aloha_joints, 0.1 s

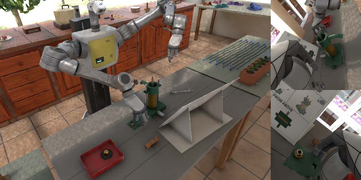R joints 99 57 -110 107 56 -50 89, 731 -183 77, 0 0 -100, 100 0 0, 52, tips 13 16 134, 26 84 135, 7 84 135, -11 45 61. L joints 119 78 -102 112 126 -47 -13, 602 204 265, 0 0 -100, -48 87 0, 17, tips 15 -27 134, 16 -74 135, 7 -47 80, -11 -44 71. Torso joints 595. Base. Camera 1269 -652 765, -63 53 -57, 65 76 -3
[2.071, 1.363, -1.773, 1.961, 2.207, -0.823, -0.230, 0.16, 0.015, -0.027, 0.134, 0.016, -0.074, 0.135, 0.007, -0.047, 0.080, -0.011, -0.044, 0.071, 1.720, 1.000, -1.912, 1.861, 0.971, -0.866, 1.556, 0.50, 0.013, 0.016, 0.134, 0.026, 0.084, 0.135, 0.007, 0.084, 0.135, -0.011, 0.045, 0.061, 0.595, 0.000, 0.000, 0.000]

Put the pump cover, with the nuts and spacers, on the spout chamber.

[2.070, 1.364, -1.773, 1.962, 2.207, -0.822, -0.230, 0.16, 0.014, -0.027, 0.134, 0.016, -0.074, 0.135, 0.006, -0.047, 0.080, -0.011, -0.044, 0.070, 1.811, 1.012, -1.891, 1.889, 1.085, -0.914, 1.508, 0.35, 0.016, 0.052, 0.124, 0.024, 0.064, 0.131, 0.006, 0.065, 0.129, -0.011, 0.046, 0.060, 0.595, 0.000, 0.000, 0.000]
